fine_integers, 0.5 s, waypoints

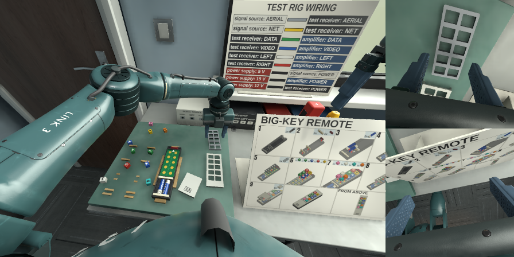R 379 -307 346, 1 1 -100, 0 -100 -1, 110. L 534 -34 72, -1 0 -100, 11 -99 0, 59. Base. Camera 112 10 497, 72 9 -68, 12 -99 0
37884,-30713,34615,-31337,3,-103,11000,53392,-3423,7215,-31353,-1779,136,5857,0,0,0

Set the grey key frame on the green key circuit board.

37874,-30715,34619,-31330,4,-103,11000,53378,-3479,4083,-31371,-1773,34,5857,1,0,1
